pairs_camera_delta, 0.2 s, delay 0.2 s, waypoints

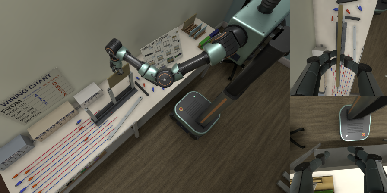R 698 -329 1479, 1 50 87, -74 59 -33, 45, tips 0 -31 145, 12 30 146, -12 30 146. L -182 -160 1078, -7 43 90, 71 65 -26, 2, tips 0 10 145, 12 -9 146, -12 -9 146. Base. Camera 1271, 0 -44 -90

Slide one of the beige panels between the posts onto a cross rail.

R: position x=+0 y=+0 z=+0 grip=+1 thumb thumb_x=+0 thumb_y=+0 thumb_z=+0 index index_x=+0 index_y=+0 index_z=+0 middle middle_x=+0 middle_y=+0 middle_z=+0 | L: position x=-1 y=+5 z=+7 rotation rx=-0.6 ry=-0.3 rz=+0.0 grip=-2 thumb thumb_x=+0 thumb_y=-20 thumb_z=-10 index index_x=+0 index_y=+15 index_z=-7 middle middle_x=+0 middle_y=+17 middle_z=-8 | base forward=+0 left=+0 turn_left=+0.0
